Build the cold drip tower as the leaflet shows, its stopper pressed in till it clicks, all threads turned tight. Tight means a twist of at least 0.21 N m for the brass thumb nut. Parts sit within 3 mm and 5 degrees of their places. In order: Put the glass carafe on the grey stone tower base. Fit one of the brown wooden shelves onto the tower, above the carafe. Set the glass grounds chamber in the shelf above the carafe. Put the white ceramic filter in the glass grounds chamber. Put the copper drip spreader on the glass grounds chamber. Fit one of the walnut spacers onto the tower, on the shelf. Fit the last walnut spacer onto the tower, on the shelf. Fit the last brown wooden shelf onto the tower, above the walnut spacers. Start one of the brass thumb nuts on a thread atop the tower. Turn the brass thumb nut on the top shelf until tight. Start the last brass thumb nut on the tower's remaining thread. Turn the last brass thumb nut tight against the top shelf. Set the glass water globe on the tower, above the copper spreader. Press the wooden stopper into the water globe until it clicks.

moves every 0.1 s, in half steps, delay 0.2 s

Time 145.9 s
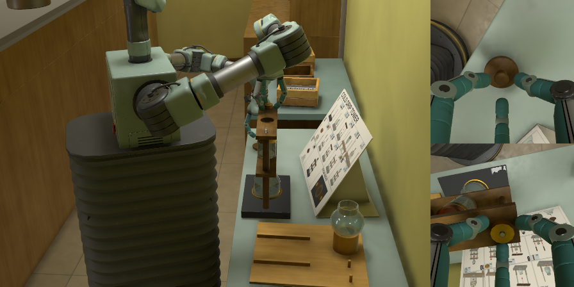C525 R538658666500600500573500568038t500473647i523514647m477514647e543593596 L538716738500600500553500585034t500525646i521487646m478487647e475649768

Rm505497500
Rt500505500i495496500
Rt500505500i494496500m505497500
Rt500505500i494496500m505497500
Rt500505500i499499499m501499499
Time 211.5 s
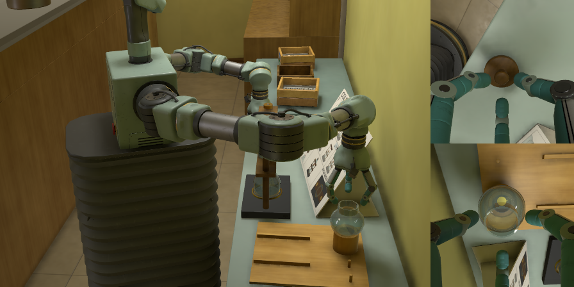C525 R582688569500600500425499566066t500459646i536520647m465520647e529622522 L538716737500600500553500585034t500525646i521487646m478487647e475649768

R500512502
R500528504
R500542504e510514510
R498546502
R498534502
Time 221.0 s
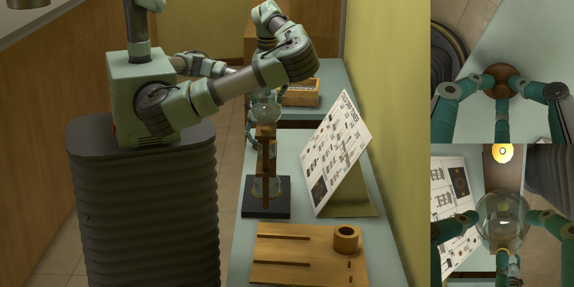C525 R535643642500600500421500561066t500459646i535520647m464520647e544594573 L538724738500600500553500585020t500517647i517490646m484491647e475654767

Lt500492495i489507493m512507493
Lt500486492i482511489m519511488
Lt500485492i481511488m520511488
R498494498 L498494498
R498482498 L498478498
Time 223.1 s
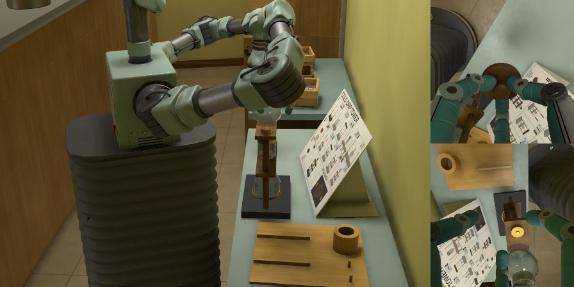C525 R537636598500600501429500570066t500459646i535520647m464520647e528595531 L538662714500600500553499585016t500515646i515492646m486492646e489621762

R497514416498508500500 L492410370
R499508448 L492414366
L492418364e570448391
L492422362
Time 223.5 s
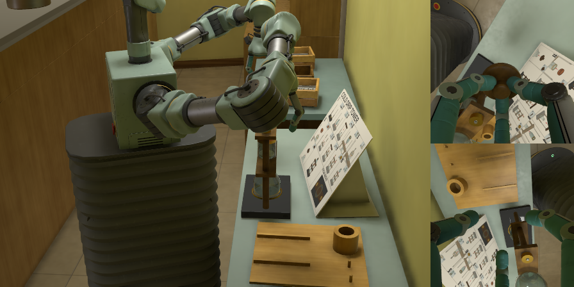C525 R537639580500600501432500574066t500459646i535520647m464520647e517601516 L537646694500600501552499585016t500515646i515492646m486492646e501610750

L492426360
L490432358e544436375
R496498502500500500500 L490440356
L490458362
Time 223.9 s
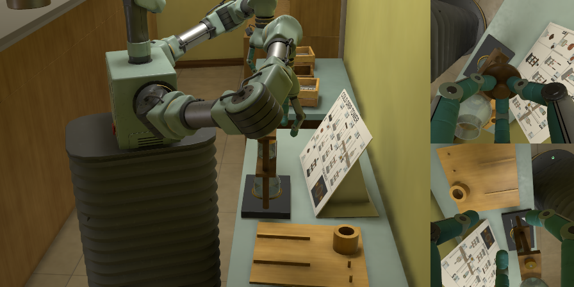C525 R537640576500600500433500575066t500459646i535520647m464520647e514602514 L536634673500600501552499585016t500515646i515492646m486492646e511601732

L492478372
L493506404498498500500
L495526436
L496528468
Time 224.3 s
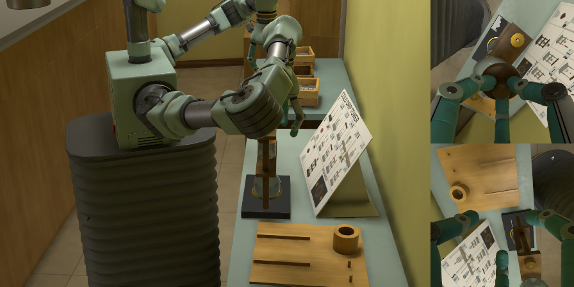C525 R537640576500600500433500575066t500459646i535520647m464520647e515602514 L536627651500600501552499585016t500515646i515492646m486492646e516593713

hold
hold
hold
hold
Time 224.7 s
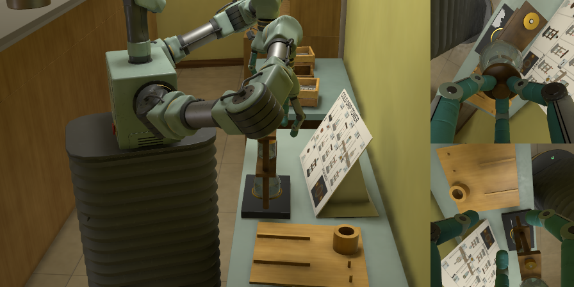C525 R537640576500600500433500575066t500459646i535520647m464520647e515602514 L535630642500600500551500586016t500515646i515492646m486492646e519596706

L496498502
hold
R498496502
L496502502
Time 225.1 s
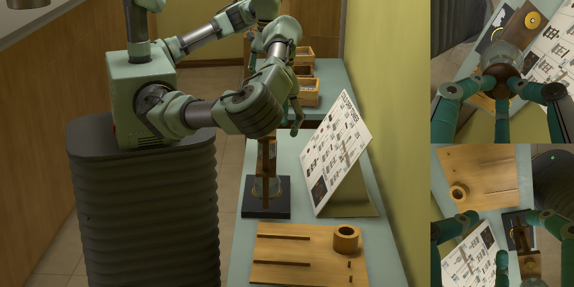C525 R537640576500600500433500575066t500459646i535520647m464520647e515602514 L535631642500600500551500586016t500515646i515492646m486492646e520596706

L496512504
L496518504
L498524504
L498524502
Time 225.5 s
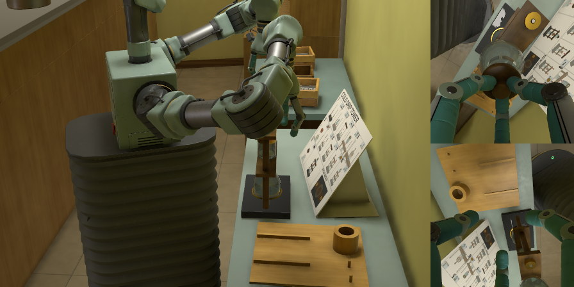C525 R537640576500600500433500575066t500459646i535520647m464520647e515602514 L535632642500600500551500586016t500515646i515492646m486492646e520598707

L498524502
L498522502
L496520502
L496524502
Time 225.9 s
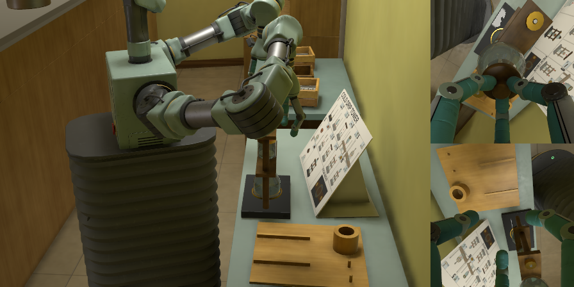C525 R537640576500600500433500575066t500459646i535520647m464520647e515602514 L535636642500600500551500586016t500515646i515492645m486492646e521600707

L496532502
L498534502
hold
L498532502
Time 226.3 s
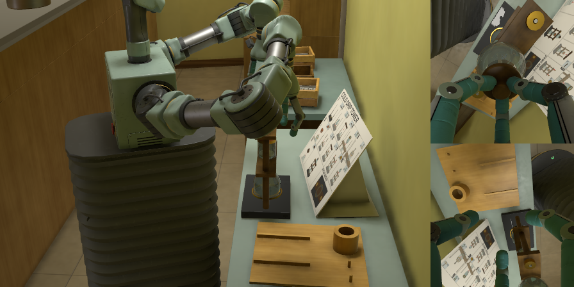C525 R537640576500600500433500575066t500459646i535520647m464520647e515602514 L535636642501600500551500586015t500515645i515492645m486492645e521601707

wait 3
L498522502
L498510502
L498500502
L498492502
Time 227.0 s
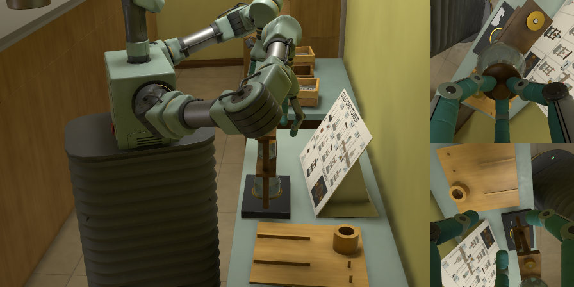C525 R537640576500600500433500575066t500459646i535520647m464520647e515602514 L535636642501600500551500586015t500514645i515492645m486492645e521601707

L496490502
L496490502
hold
hold
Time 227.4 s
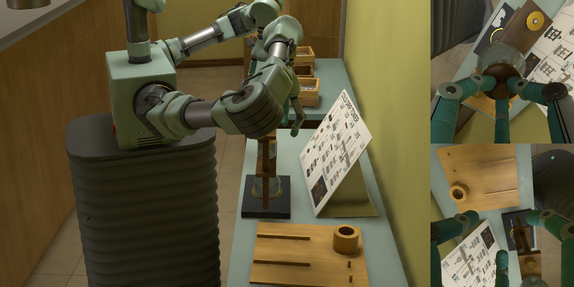C525 R537640576500600500433500575066t500459646i535520647m464520647e515602514 L535636642500600500551500586016t500515645i515491645m486492645e521600707

hold
hold
L498502502
L498506502
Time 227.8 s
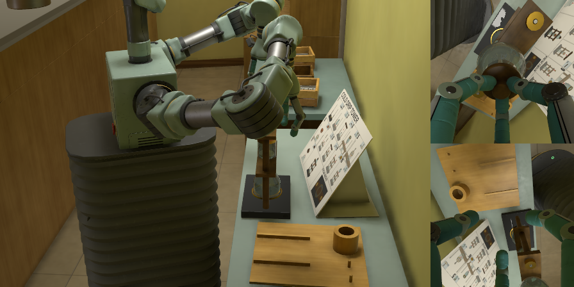C525 R537640576500600500433500575066t500459646i535520647m464520647e515602514 L535635642500600500551500586016t500515645i515492645m486492645e521600707

hold
hold
hold
L498502502
Lt500489495i486508493m514508492
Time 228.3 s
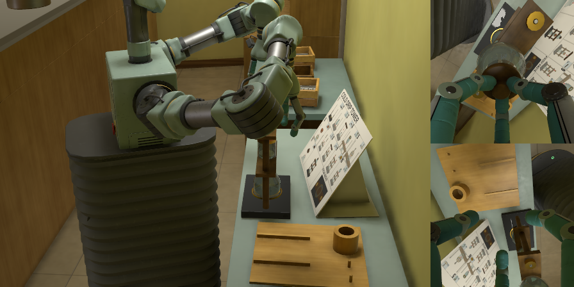C525 R537640576500600500433500575066t500459646i535520647m464520647e515602514 L535636642500600500551500586016t500515645i515491645m486492645e521600707

Lt500496499i495503498m505503498
Lt500501500i501500500m499500500
Lt500502500i502499500m498499500
Lt500504500i503499500m497499500
Lt500505500i503498500m496498500
Lt500516501i512493501m487493501
Lt500525501i521488501m479488501
Lt500527501i523487501m477487501
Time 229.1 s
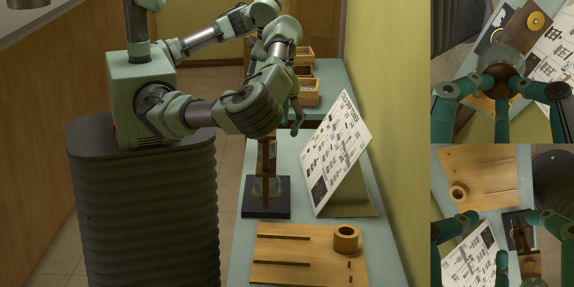C525 R537640576500600500433500575066t500459646i535520647m464520647e515602514 L535636642500600500551500586022t500518645i518490645m484490645e521600707

Lt500517500i521488500m480489500
Lt500501500i515491500m493496500
Lt500494500m503502500
Li495502501
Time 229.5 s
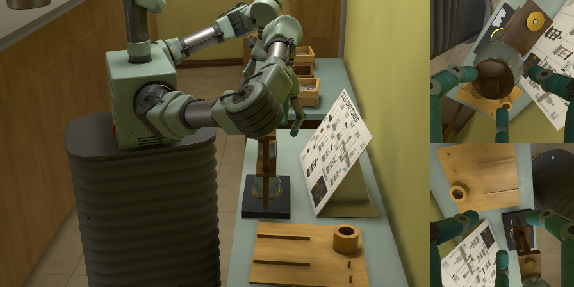C525 R537640576500600500433500575066t500459646i535520647m464520647e515602514 L535636643500600500551500586074t500545646i539478646m461477646e521601707

Li490506501m506503501
Li489506501
hold
hold
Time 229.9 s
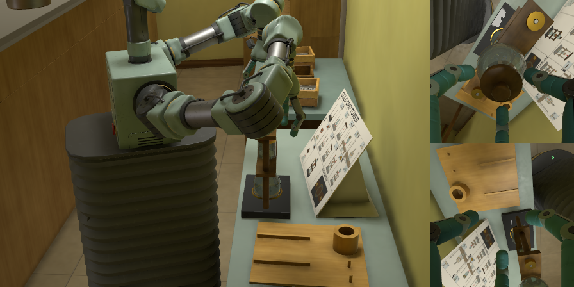C525 R537640576500600500433500575066t500459646i535520647m464520647e515602514 L535637642500600500551500586065t500538646i538478646m466480646e521601707

hold
L496494502
L496480502
L496462502
L496446506
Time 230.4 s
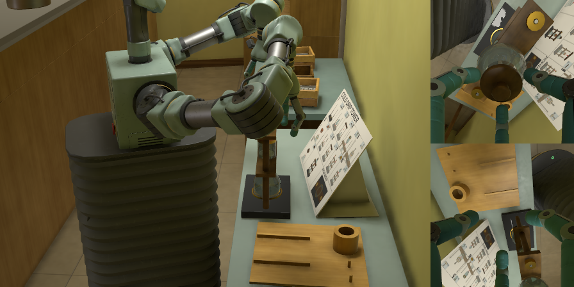C525 R537640576500600500433500575066t500459646i535520647m464520647e515602514 L535637642500600500551500586060t500538646i533481647m467481647e521601707

L494438514
L485440542
L477450574e471472558
L466468608e465490593
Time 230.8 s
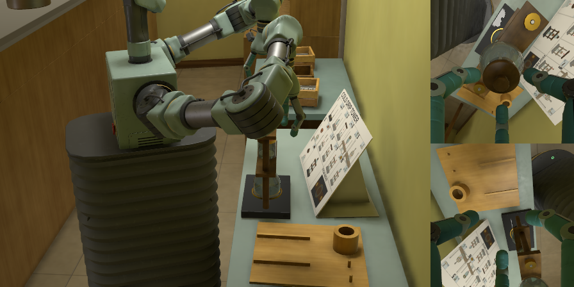C525 R537640576500600500433500575066t500459646i535520647m464520647e515602514 L535630643500600500551500586060t500538646i533481647m467481647e519595707

L460488631e458506615
L458502645e450516629
L456514649e436516635
L456520645e422512633
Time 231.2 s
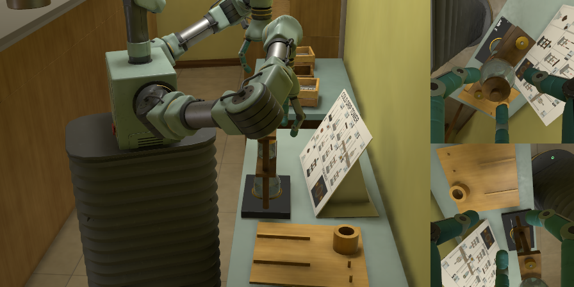C525 R537640576500600500433500575066t500459646i535520647m464520647e515602514 L531624656500600500551500586060t500538646i533481647m467481647e514592719

L456522639e416514625
L462518617
L469514594
L479508560
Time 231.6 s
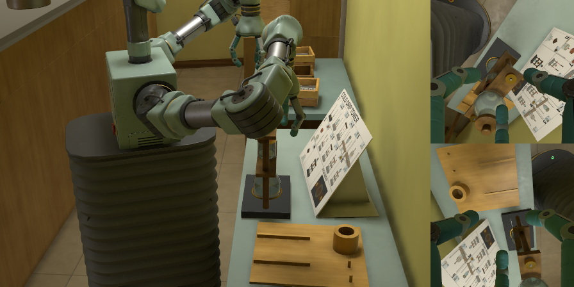C525 R537640576500600500433500575066t500459646i535520647m464520647e514602514 L525627679500600500551500586060t500538646i533481647m467481647e503595740

hold
hold
hold
hold
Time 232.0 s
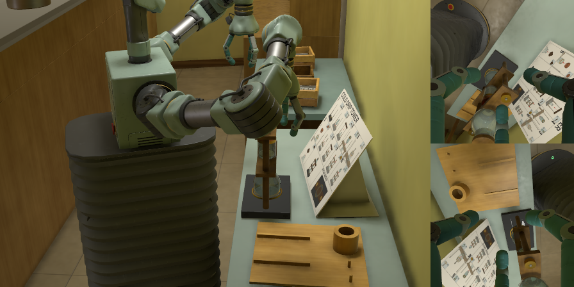C525 R537640577500600500433500575066t500459646i535520647m464520647e514602513 L521629691500600500551500586060t500538646i533481647m467481647e495597750

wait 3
L498498502
L498498504
hold
hold
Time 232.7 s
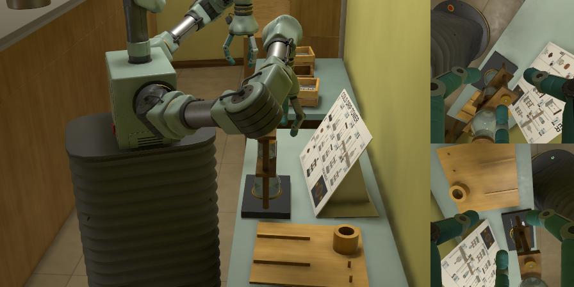C525 R537640576500600500433500575066t500459646i535520647m464520647e514602514 L521629691500600500551500586060t500538646i533481647m467481647e494597750

hold
hold
hold
hold
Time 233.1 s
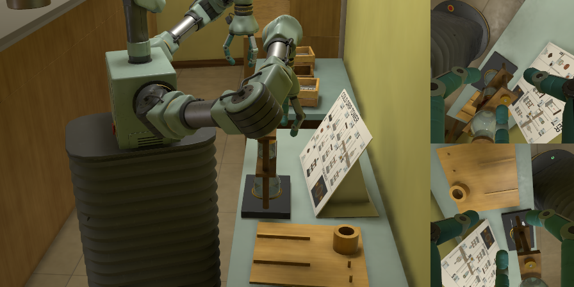C525 R537640576500600500433500575066t500459646i535520647m464520647e514602514 L521629692500600500551500586060t500538646i533481647m467481647e494597750

hold
hold
hold
hold
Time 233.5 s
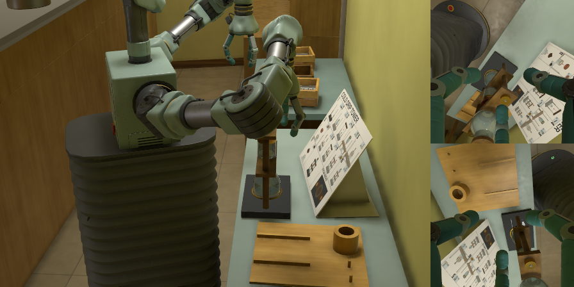C525 R537640576500600500433500575066t500459646i535520647m464520647e514602514 L521629692500600500551500586060t500538646i533481647m467481647e494597750

hold
hold
hold
hold
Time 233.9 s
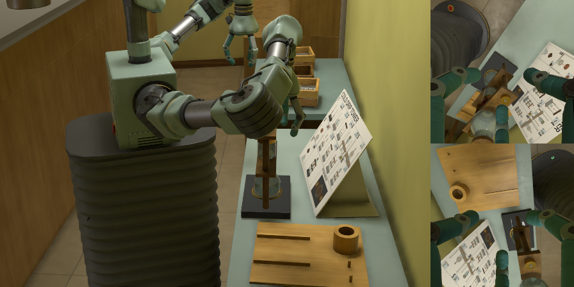C525 R537640576500600500433500575066t500459646i535520647m464520647e514602514 L521629692500600500551500586060t500538646i533481647m467481647e494597750

done
